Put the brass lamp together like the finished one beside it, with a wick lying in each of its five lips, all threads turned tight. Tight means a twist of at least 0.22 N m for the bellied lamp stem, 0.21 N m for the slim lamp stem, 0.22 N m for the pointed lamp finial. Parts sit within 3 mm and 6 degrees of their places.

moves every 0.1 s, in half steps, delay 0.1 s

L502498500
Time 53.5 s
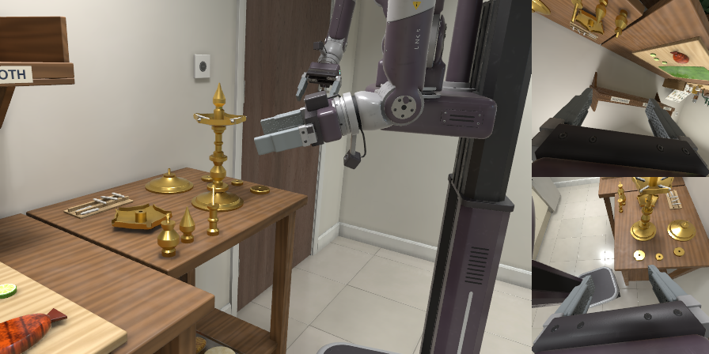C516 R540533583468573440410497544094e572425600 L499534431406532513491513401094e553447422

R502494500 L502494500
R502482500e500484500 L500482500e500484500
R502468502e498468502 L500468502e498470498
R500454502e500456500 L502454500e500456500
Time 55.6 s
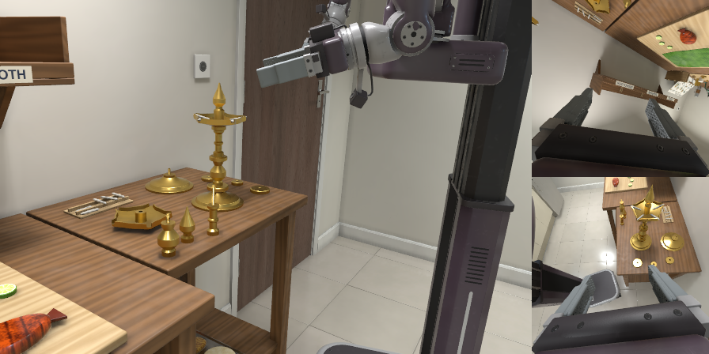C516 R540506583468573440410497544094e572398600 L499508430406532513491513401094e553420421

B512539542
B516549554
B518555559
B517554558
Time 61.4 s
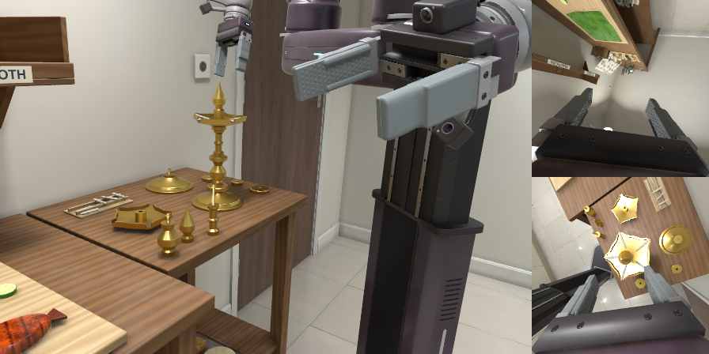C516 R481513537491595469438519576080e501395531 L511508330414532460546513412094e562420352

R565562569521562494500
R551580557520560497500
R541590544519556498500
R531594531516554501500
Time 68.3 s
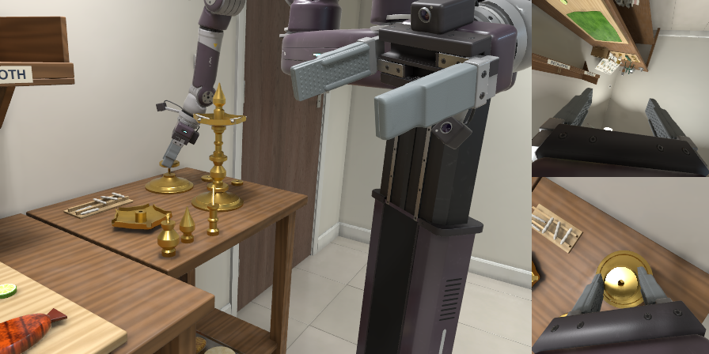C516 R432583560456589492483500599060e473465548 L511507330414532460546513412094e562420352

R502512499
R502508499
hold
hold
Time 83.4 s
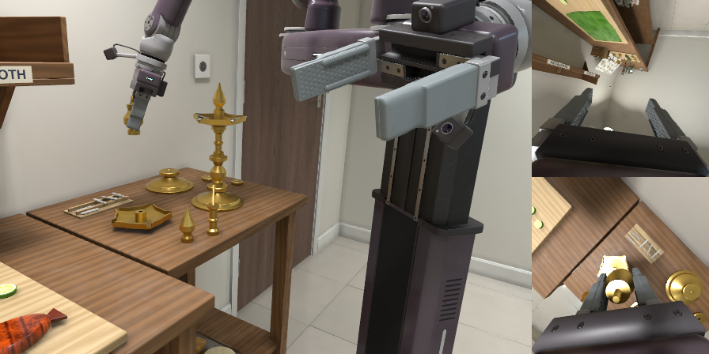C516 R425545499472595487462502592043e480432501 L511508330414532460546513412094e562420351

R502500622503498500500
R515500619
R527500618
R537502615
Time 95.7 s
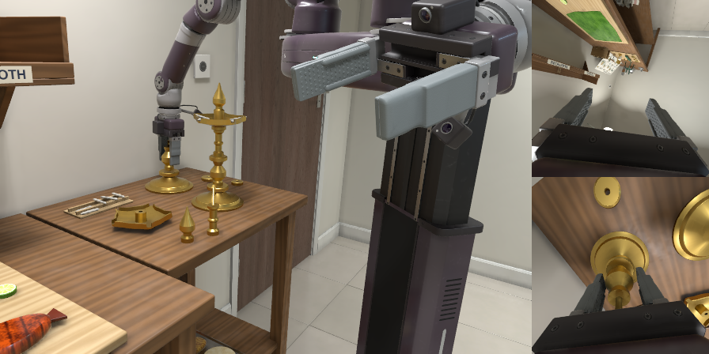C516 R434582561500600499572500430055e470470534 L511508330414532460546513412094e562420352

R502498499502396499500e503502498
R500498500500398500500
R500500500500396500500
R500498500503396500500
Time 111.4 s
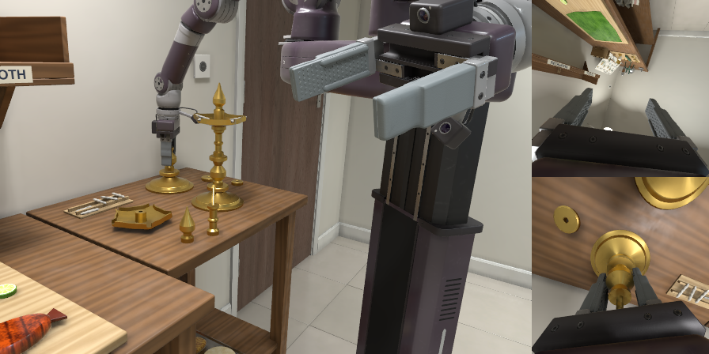C516 R434582562499600500499500400044e469470535 L511508330414532460546513412094e561420354

hold
hold
R502498499500500500500
hold
hold
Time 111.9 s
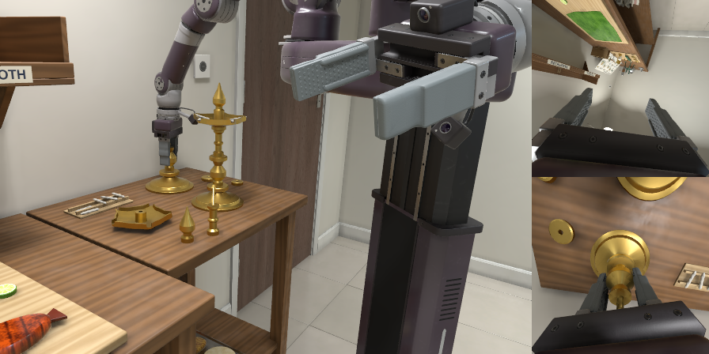C516 R434582562499600500480500402044e469470535 L511508330414532460546513412094e561420354

hold
R506498498499484498511
R508498497500462497500
R508498497502434499500
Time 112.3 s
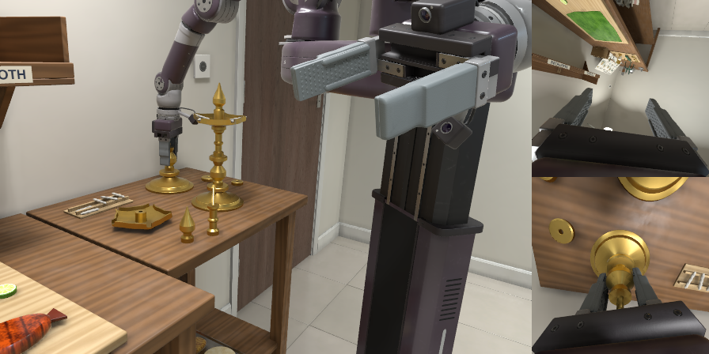C516 R434582562499600500481500402044e469470535 L511507330414532460546513412094e561420354

R503498498500412500500
R502498499500400500500
R500498500503396500500
R500500500503396500500
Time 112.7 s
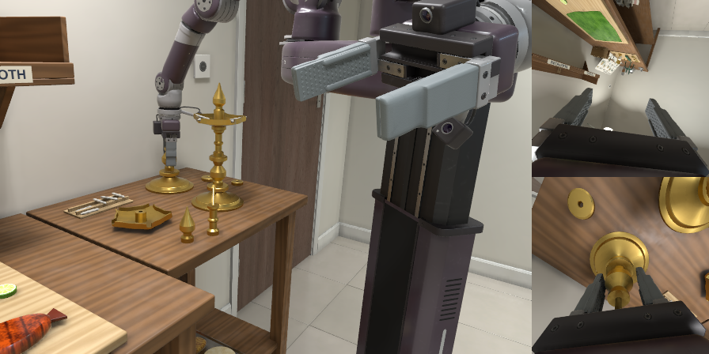C516 R435582561500600499541499409055e469470535 L511508330414532460546513412094e561420354

R500498500502396499500
R500498500502396499500
R502498499501396502500
R503500500501396502500
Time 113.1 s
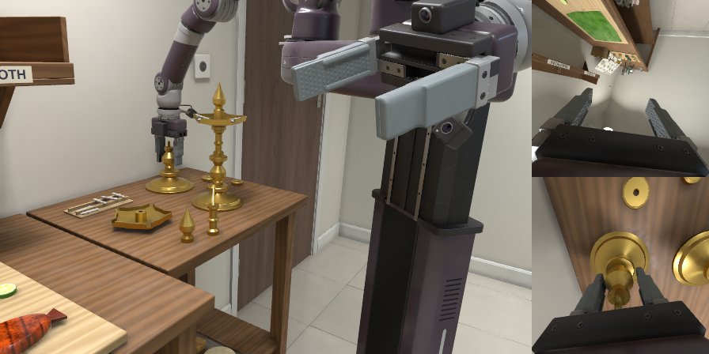C516 R434582561501600500592499461055e468470535 L511508330414532460546513412094e561420354

R501498502501398502500
R500498500502398499500e502502499
R500498500502406499485
R502498499500454500500
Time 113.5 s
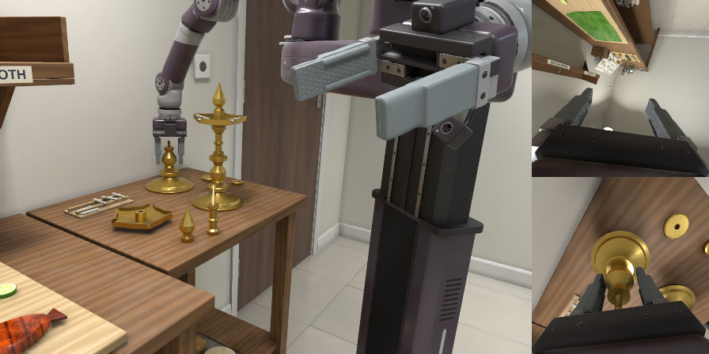C516 R434582561500600500594500534055e469470535 L511508330414532460546513412094e561420354

R502498499500512500500
R503498500500562500500
R503498500498586501500
R503498500498574501500
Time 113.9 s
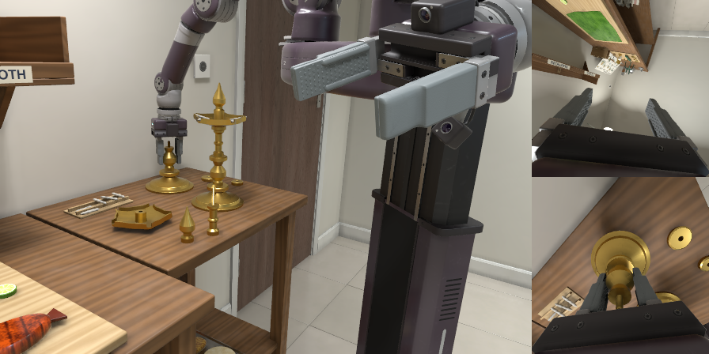C516 R434582561500600500593500536044e468470535 L511507330414532460546513412094e561420354

R503498500500552500500
R503498500500538500500
R503498500500536500500e503502498
R503498500500536500500
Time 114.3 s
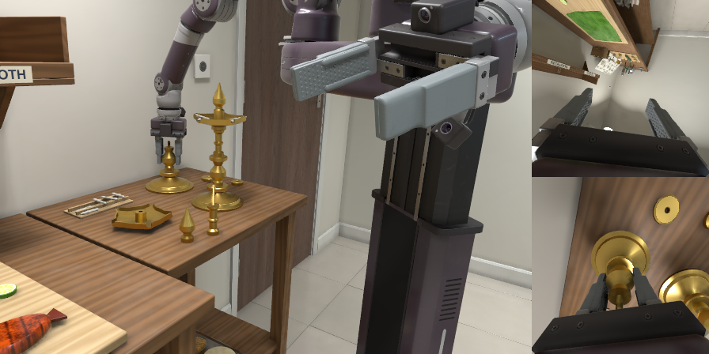C516 R434582561500600500600500495044e468469535 L511508330414532460546513412094e561420354

R504498499500540500500
R504498499498562501500
R504498499498588501500
R506498501498602501500
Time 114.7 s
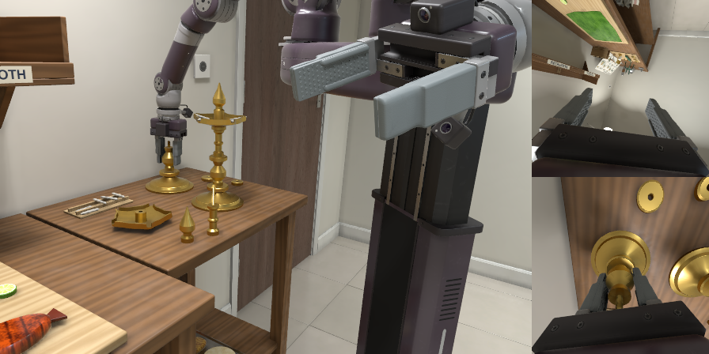C516 R434582561500600500595500470044e469470535 L511508330414532460546513412094e561420354

R506498501499604498500
R507498500497604500500
R506498498497604500500
R506498498497604500500
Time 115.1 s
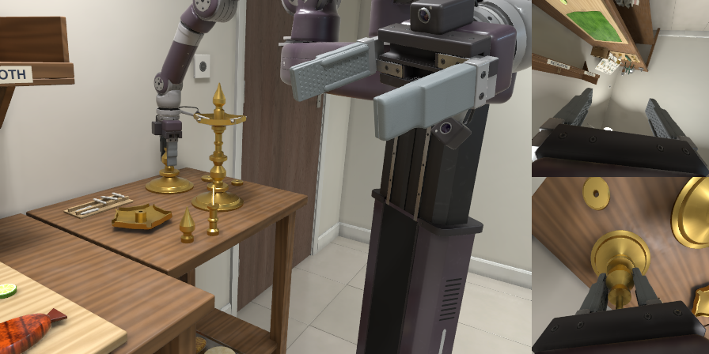C516 R434582561500600500552500415044e468469535 L511508330414532460546513412094e561420354

R508498497497598500500
R508498497497564500500
Re505510496
hold
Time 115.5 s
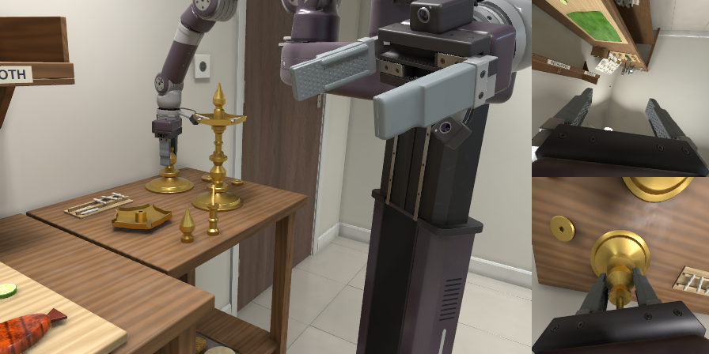C516 R434582562499600501485501401044e468469535 L511507330414532460546513412094e561420354

hold
R502498499500500500500
hold
hold
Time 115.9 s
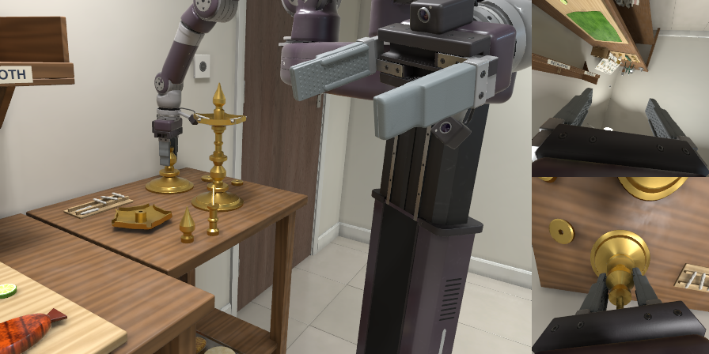C516 R434582562499600501480500402044e469470535 L511507330414532460546513412094e561420354

hold
R506498498499484498511
R508498497499464498500
R506498498499434498500
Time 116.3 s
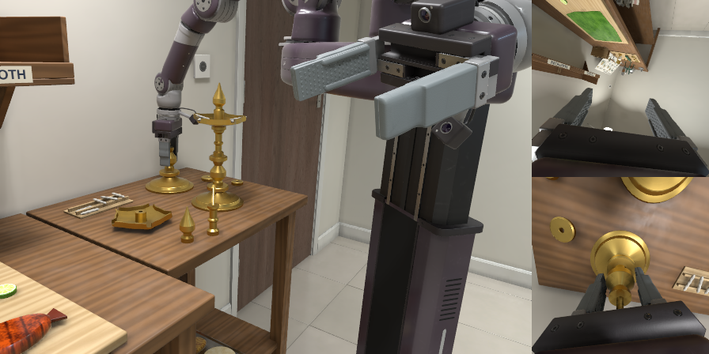C516 R434583561500600500488500401055e468470535 L511507330414532460546513412094e561420354

R502498499502412499500
R500498500503400500500
R502498499503396500500
R500498500500396500500
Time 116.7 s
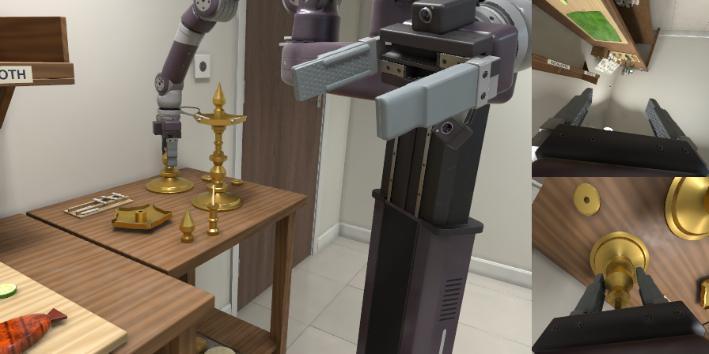C516 R435582561500600500549500413055e468469535 L511508330414532460546513412094e561420354

R500498500500396500500
R501500502503396500500
R503500500503398500500
R502498499502398499500
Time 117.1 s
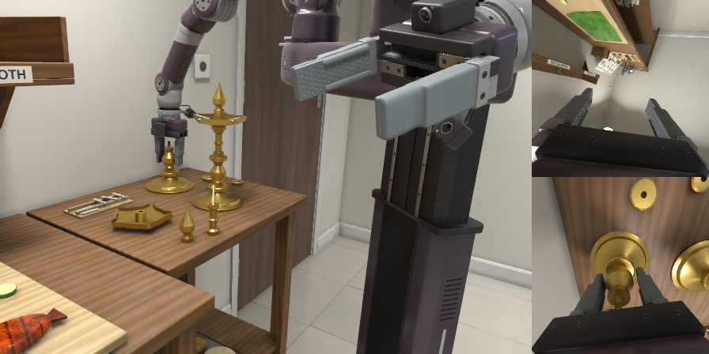C516 R434582561500600500592500462055e468469536 L511507330414532460546513412094e561420354

R502498499500398500500
R502498499501396502500
R502498499501406502485
R502498499500454500500
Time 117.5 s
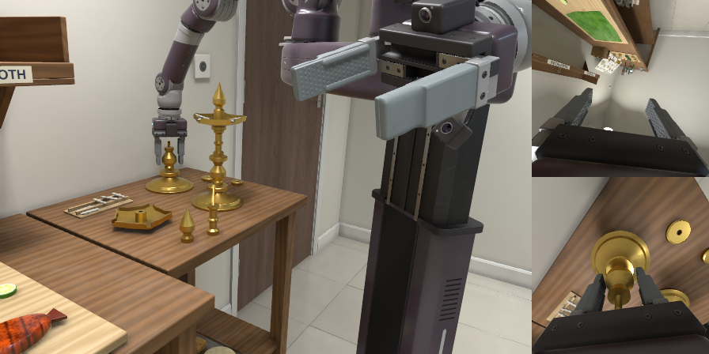C516 R435582561500600500590500543050e468469536 L511508330414532460546513412094e561420354

R503498500500512500500
R503500500500562500500
R503500500500586500500
R503500500499574498500
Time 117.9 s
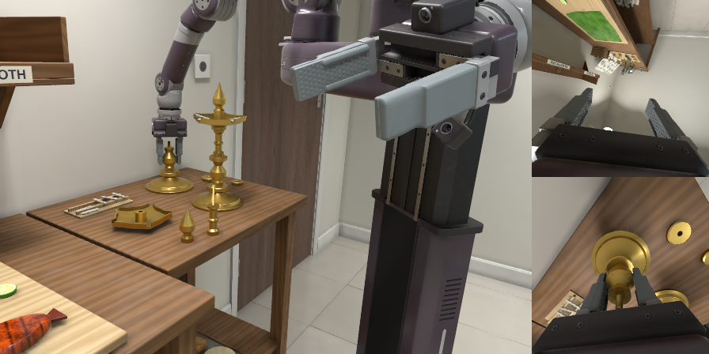C516 R434582561500600500596500528043e468469536 L511508330414532460546513412094e561420354

R503500500497550500500
R503500500500538500500
R503500500500534500500
R503500500500534500500
